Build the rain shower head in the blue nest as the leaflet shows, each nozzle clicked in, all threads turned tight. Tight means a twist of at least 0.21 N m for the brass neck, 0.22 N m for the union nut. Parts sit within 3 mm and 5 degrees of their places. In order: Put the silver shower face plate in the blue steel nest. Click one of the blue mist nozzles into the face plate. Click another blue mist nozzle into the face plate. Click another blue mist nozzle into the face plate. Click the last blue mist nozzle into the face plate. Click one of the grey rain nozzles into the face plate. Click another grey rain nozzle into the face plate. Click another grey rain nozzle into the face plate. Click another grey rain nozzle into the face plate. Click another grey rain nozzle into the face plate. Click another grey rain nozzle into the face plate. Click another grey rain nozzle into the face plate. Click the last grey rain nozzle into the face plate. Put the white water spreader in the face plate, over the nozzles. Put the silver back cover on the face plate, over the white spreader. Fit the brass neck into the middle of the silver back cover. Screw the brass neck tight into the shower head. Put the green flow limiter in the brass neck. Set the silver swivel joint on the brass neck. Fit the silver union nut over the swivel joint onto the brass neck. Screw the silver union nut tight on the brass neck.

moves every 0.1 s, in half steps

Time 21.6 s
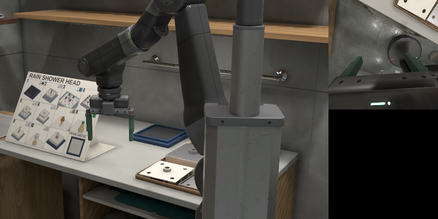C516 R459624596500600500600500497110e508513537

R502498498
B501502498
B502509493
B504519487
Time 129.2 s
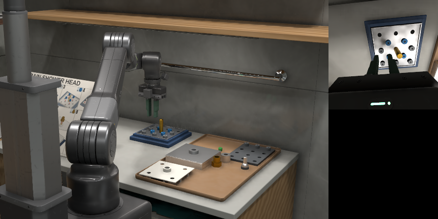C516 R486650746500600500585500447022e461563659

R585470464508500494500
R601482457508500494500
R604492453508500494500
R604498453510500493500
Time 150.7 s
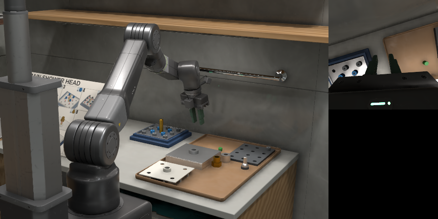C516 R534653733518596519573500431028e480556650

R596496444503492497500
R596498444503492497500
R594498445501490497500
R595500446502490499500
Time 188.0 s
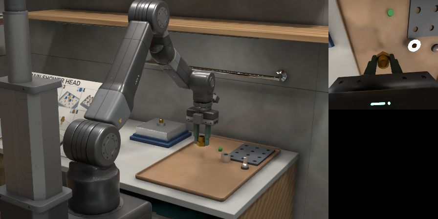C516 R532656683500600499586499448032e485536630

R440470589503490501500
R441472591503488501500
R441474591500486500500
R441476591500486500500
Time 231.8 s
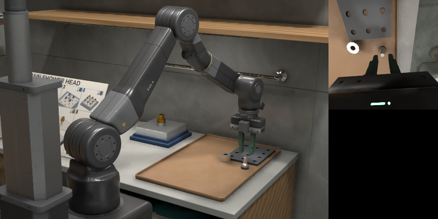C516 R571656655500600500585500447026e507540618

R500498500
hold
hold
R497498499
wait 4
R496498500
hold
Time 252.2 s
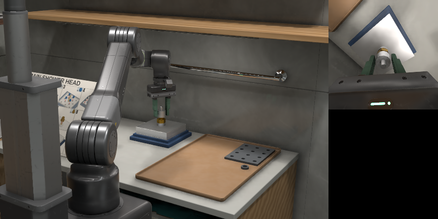C516 R496647739500600500415500448042e465559656

R501498497500390500500
R501498497500390500500
R500498496500388500500
R501498497500388500500
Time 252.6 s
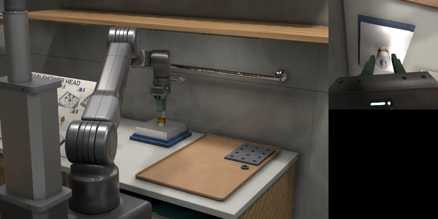C516 R496647739500600500481500402042e465559656

R501498497500390500500
R501498497500390500500
R499498498500390500500
R499496498500390500500
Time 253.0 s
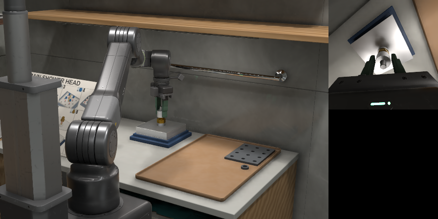C516 R496647739500600500559500419042e465559656

R500496496500390500500
R501498497500390500500
R501498497500390500500
R501498497500390500500
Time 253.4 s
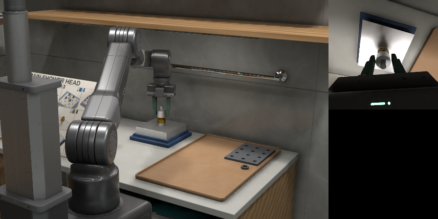C516 R496647739500600500599500488042e465559656

R501498497500390500500
R501498497500390500500
R499498498500388500500
R499498498500388500500
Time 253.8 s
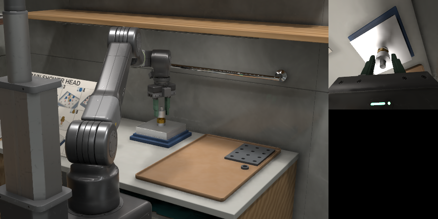C516 R496647739500600500583500556042e466560656

R500498496500390500500
R500498496500390500500
R501496497502390499500
R499498498502390499500
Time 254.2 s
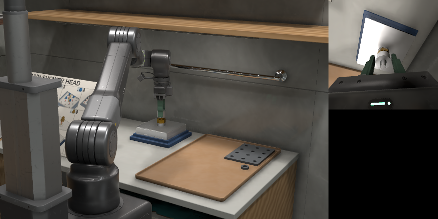C516 R496647739500600500505500600042e465559656

R501498497500390500500
R501498497500390500500
R501498497500390500500
R501498497500396500500
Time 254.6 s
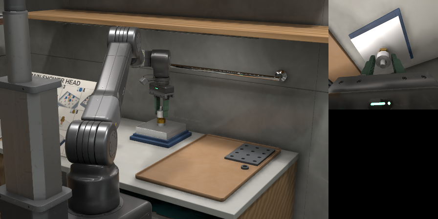C516 R496647739500600500430500572042e465559656

R501498497500434500500
hold
hold
R499498498500500500460
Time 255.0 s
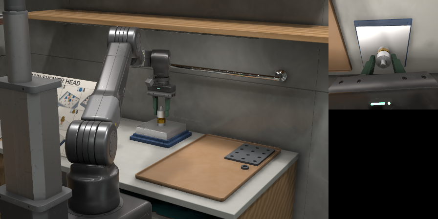C516 R496647739500600500412501548042e465559656

hold
hold
hold
R501498497500508500500
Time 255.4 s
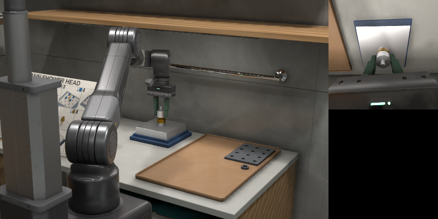C516 R496647740500600499412501548035e465560656

R501500497500546500500
R501500497500588500500
R501500497500606500500
R501500497502610499500
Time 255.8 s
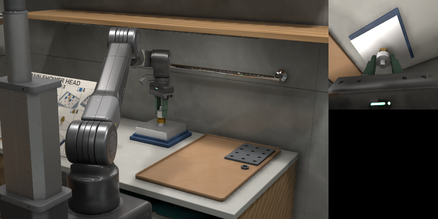C516 R496647739500600499449501586035e465560657

R501500497502610499500
R501500497500610500500
R501500497500612500500
R501500497500612500500
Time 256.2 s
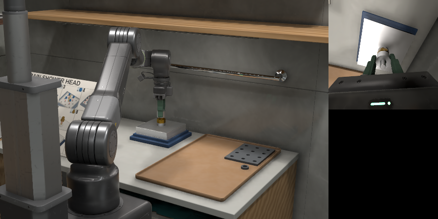C516 R496647739500600500529500596035e465560657

R501500497500610500500
R501500497500610500500
R501500497500610500500
R501500497500610500500
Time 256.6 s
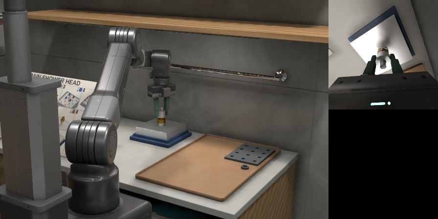C516 R496647739500600500590500544035e466560657

R501500497500612500500
R501500497500612500500
R501500497499610498500
R501500497499610498500
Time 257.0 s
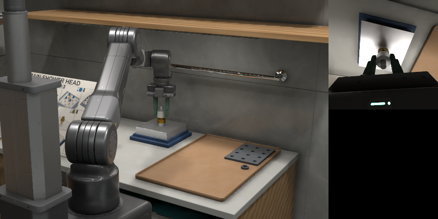C516 R496647739500600500597500474035e465560657

R501500497500610500500
R501500497500610500500
R501500497500612500500
R501500497500612500500
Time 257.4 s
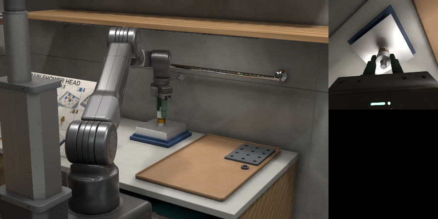C516 R496647739500600500547500412035e465560656

R501500497500610500500
R501500497500610500500
R501500497500610500500
R501500497500610500500
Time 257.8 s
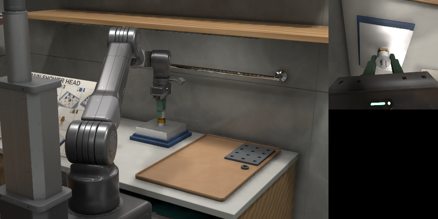C516 R496647739500600500457500410035e465560656

R501500497500612500500
R501500497500612500500
R501500497500610500500
R501500497500602500500
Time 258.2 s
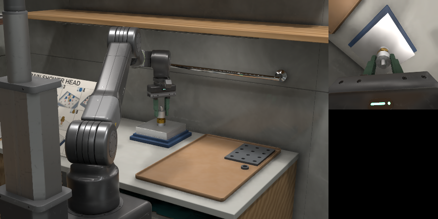C516 R496648740500600500405500470035e465559656

R501500497500566500500
hold
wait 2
R500500496500500500510
R500500496500500500507
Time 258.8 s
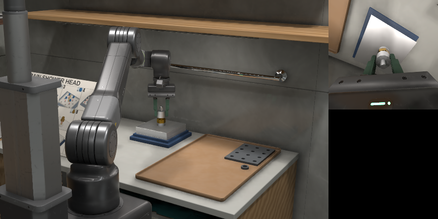C516 R496648740500600500400500499035e465559656

hold
hold
R501498497
hold
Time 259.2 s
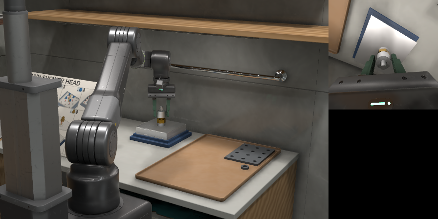C516 R496648739500600500400500499042e465559656

R501498497500474500500
R501498497500430500500
R499498498500400500500
R499496498500392500500
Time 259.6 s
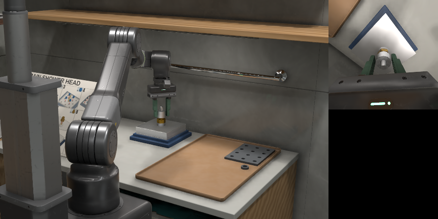C516 R496648739500600500406500466042e465560656

R501496497500390500500
R501498497500390500500
R501498497500390500500
R499498498500390500500
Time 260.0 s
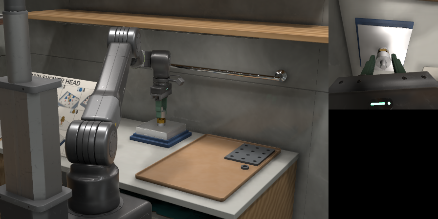C516 R496648739500600500470500405042e465560657

R501498497500390500500
R500498496500390500500
R500498496500388500500
R501496497500388500500
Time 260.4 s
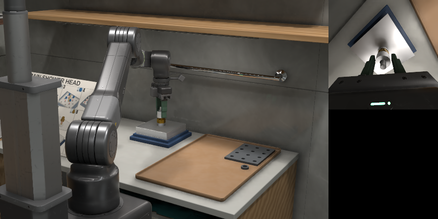C516 R496648739500600500550500413042e465559656

R501496497500390500500
R501498497498390501500
R499498498498390501500
R499498498500390500500
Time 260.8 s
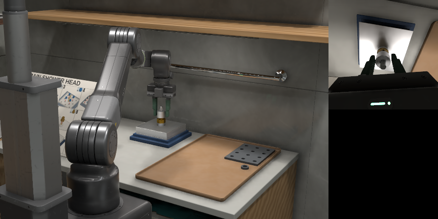C516 R496648739500600499597500478042e465560657

R501498497502390499500
R501498497500390500500
R501498497500390500500
R501498497500390500500
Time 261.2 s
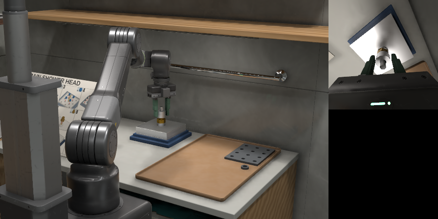C516 R496648740500600500583500556042e465560657

R500496496500390500500
R499498498500390500500
R499498498500388500500
R501498497500388500500
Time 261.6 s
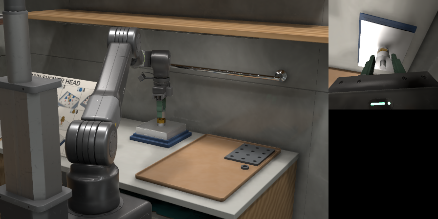C516 R496648739500600499515500599042e465560657

R501498497500390500500
R501498497500390500500
R501498497500390500500
R501498497501390502500
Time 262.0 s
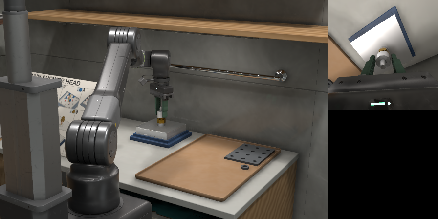C516 R496648739500600499438501578042e465560657

R501498497501414502500
R500498496500458500500
hold
R499498498
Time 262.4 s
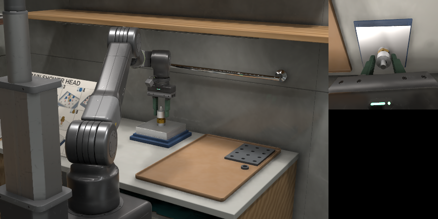C516 R496648739500600499413501548042e465560656

R499498498500500500460
hold
R501498497
hold
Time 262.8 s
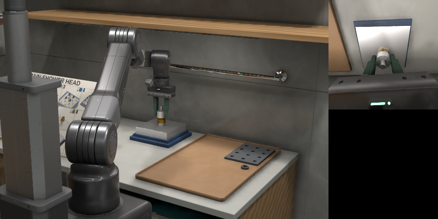C516 R496648739500600499412501548035e465560657

hold
hold
R501498497502526499500
R501500497502568499500
R501500497500598500500
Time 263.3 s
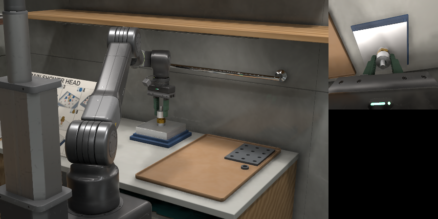C516 R496648739500600500420500560035e465560657

R501500497500610500500
R501500497500612500500
R501500497500610500500
R501500497500610500500
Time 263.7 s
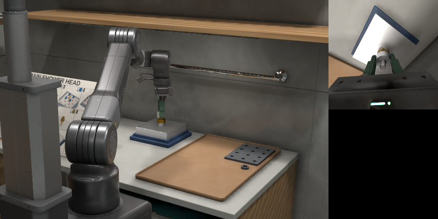C516 R496648739500600499498501600035e465560657

R501500497500610500500
R501500497500610500500
R501500497500612500500
R503500497500612500500
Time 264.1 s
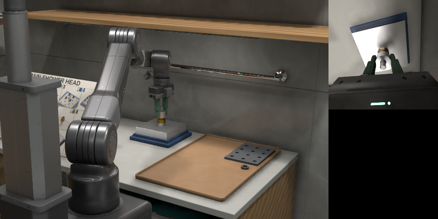C516 R496648740500600500572500569035e465560657

R503500497500610500500
R501500497499610498500
R500500496499610498500
R500500496500610500500
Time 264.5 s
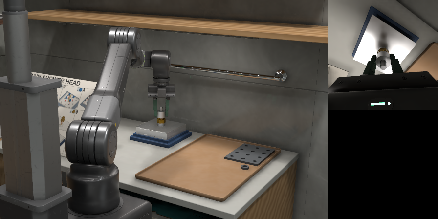C516 R496648740500600500600500494035e465560657

R500500496500610500500
R501500497500612500500
R501500497500612500500
R501500497500610500500
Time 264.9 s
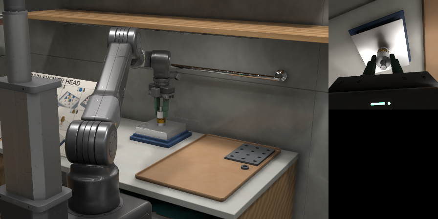C516 R496648740500600500563500423035e466560657

R500500496500610500500
R501500497500610500500
R501500497500610500500
R501500497500610500500
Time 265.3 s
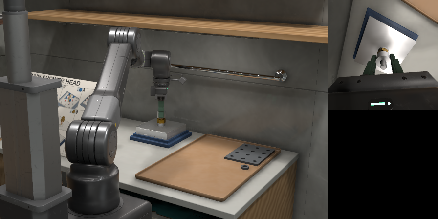C516 R496648739500600500487500401035e466560657

R501500497500612500500
R501500497500612500500
R501500497500610500500
R501500497500610500500
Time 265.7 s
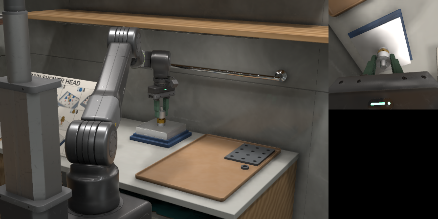C516 R496648739500600500418500442035e465560656

R501500497500610500500
R501500497500586500500
R501500497500542500500
R501500497500512500500
